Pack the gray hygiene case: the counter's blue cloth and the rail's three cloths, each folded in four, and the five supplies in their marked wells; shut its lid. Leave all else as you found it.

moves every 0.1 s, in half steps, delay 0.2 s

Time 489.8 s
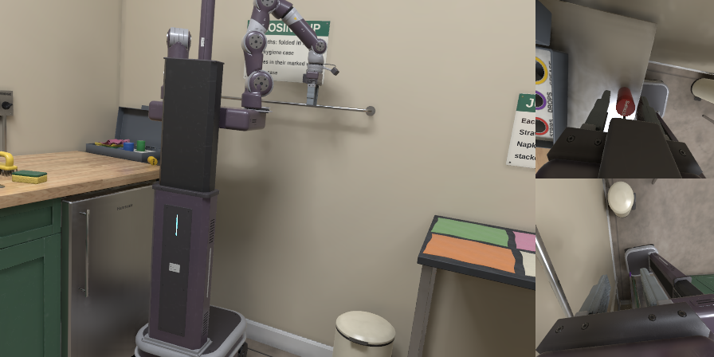C510 R548500709500600500470500405053e492404698 L395576797509598518591500459050e393452770

hold
hold
hold
L501498498500500500497
hold
L501498498500500500497
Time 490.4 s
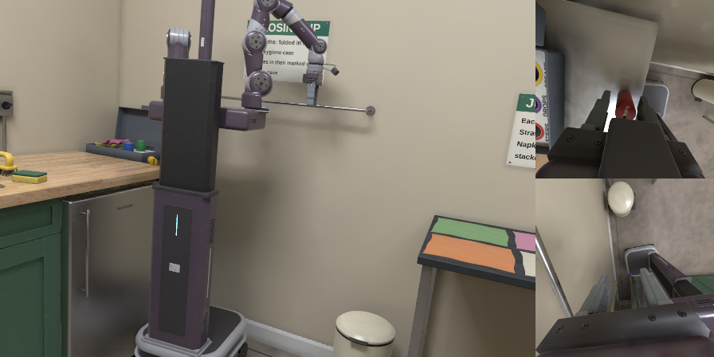C510 R548500709500600500470500405053e492404698 L396577797509598519591500459049e394453770

L501498498500500500497
L501498498500500500497
L500498500500500500496
hold
hold
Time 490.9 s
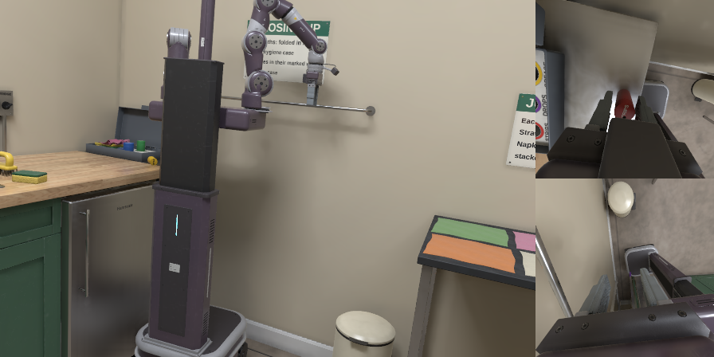C510 R549500709500600500470500405053e492404698 L396577797509598519591500459040e394453770

L500500500500500500495
hold
L501498498502500501495
hold
L499500497500500500495
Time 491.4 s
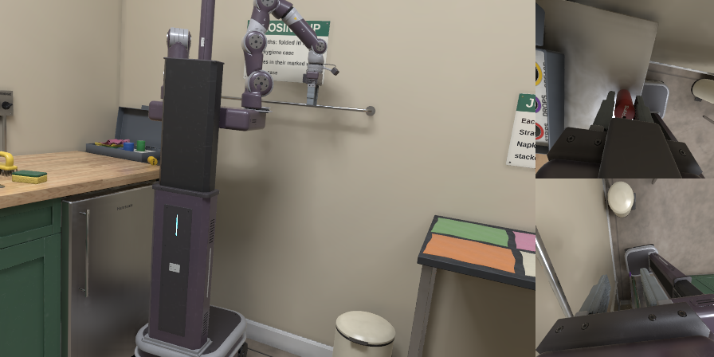C510 R548500709500600500470500405053e492404698 L396577797508598519591500459030e394453770

hold
L500500500500500500495
hold
hold
L500496500
L500494500
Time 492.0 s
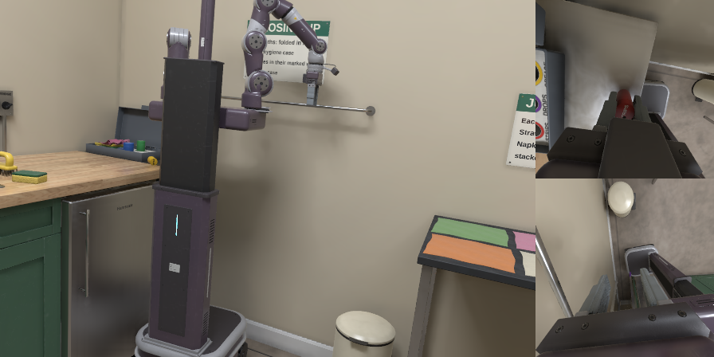C510 R548500709500600500470500405053e492404698 L396577797508598519591500459029e394453769

L497490501
L497486501
L498484499
L498484499
L499488497
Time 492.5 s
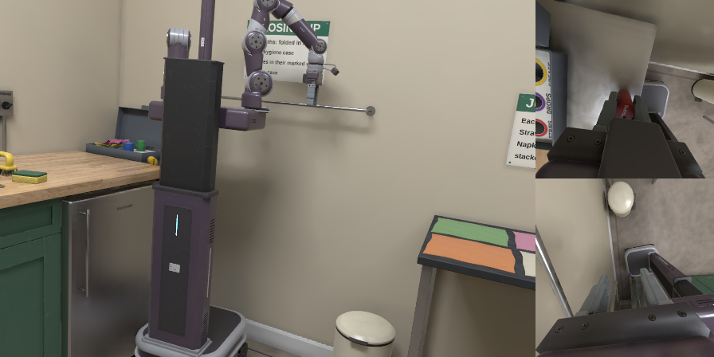C510 R548500709500600500470500405053e492404698 L395574797508598519591501459029e394451769

L498492499
L500496500
L500498500
hold
hold
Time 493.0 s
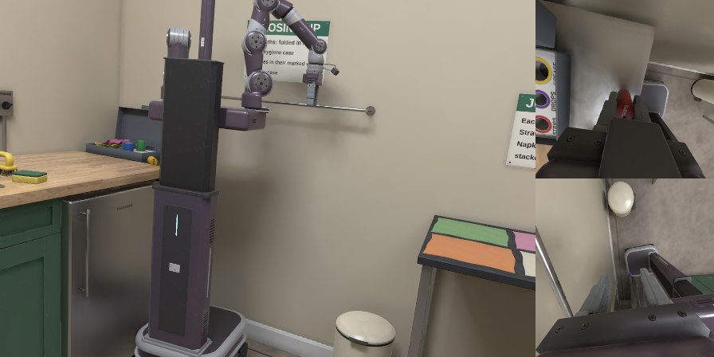C510 R548500709500600500470500405053e492404698 L395572797508598519591500459029e394449769

L496488500
L491476500
L483466498
L477462497
L471468499
L466478500
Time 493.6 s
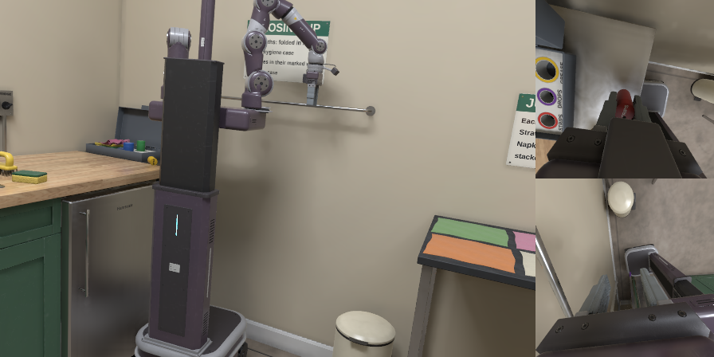C510 R549500709500600500470500405053e492404698 L393567797508598519591500459029e391443769

L460486499
L454488498
L452492497
L450494497500500500500
L451496495
